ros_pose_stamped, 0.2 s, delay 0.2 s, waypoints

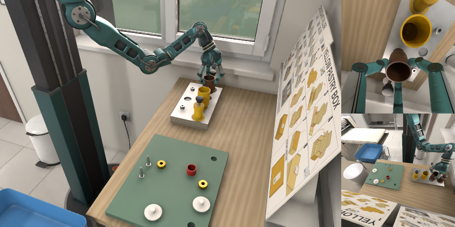R 468 362 151, 0 1 -100, -100 5 0, 51, tips 0 -32 152, 29 17 152, -30 17 152. Base. Camera 793 -720 810, -35 71 -61, 90 44 -1
pose: {position: {x: 0.4677, y: 0.3623, z: 0.1512}, orientation: {x: -0.690, y: 0.723, z: 0.003, w: 0.000}}
gripper: {position: 0.0505}
thumb: {thumb_x: 0.0000, thumb_y: -0.0324, thumb_z: 0.1521}
index: {index_x: 0.0292, index_y: 0.0169, index_z: 0.1521}
middle: {middle_x: -0.0299, middle_y: 0.0173, middle_z: 0.1524}
base: {forward: 0.0000, left: 0.0000, turn_left: 0.000}

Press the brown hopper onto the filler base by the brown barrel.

pose: {position: {x: 0.4681, y: 0.3617, z: 0.1416}, orientation: {x: -0.689, y: 0.725, z: 0.002, w: 0.001}}
gripper: {position: 0.0358}
thumb: {thumb_x: 0.0000, thumb_y: -0.0112, thumb_z: 0.1438}
index: {index_x: 0.0022, index_y: 0.0029, index_z: 0.1392}
middle: {middle_x: -0.0019, middle_y: 0.0003, middle_z: 0.1384}
base: {forward: 0.0001, left: 0.0000, turn_left: 0.000}
